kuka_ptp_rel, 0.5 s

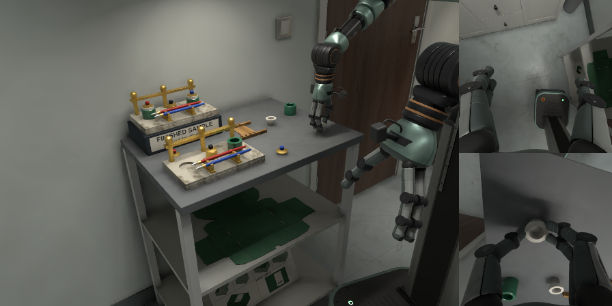R joints -50 43 118 29 -63 -10, 163 -373 35, 0 0 -100, 85 52 0, 31, tips 0 -24 145, 12 24 146, -12 23 147. L joints -13 1 125 1 -88 91, 430 240 172, 42 0 -91, 0 -100 0, 126, tips 0 75 145, 12 -74 147, -12 -74 147. Torso joints 912. Base. Camera 782 636 534, -24 -85 -46, -95 30 -6

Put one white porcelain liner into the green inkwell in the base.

R: PTP_REL {A1 3.12, A2 6.40, A3 3.70, A4 6.07, A5 -3.80, A6 6.23}
R: GRIP(16.2)
L: PTP_REL {A1 0.03, A2 0.09, A3 -0.04, A4 0.08, A5 0.00, A6 0.05}
